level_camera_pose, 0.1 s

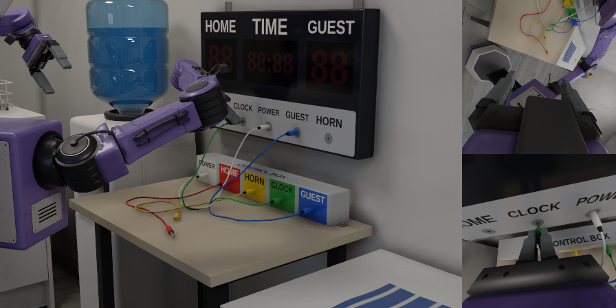R 4 283 1783, 60 65 47, 61 0 -79, 13. L -484 155 1714, 57 71 -40, 60 -70 -38, 94. Camera 1305, 0 21 98, 100 0 0
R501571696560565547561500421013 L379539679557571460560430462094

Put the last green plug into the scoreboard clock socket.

R505571699562562548561500421000 L379539679557571459560430462094
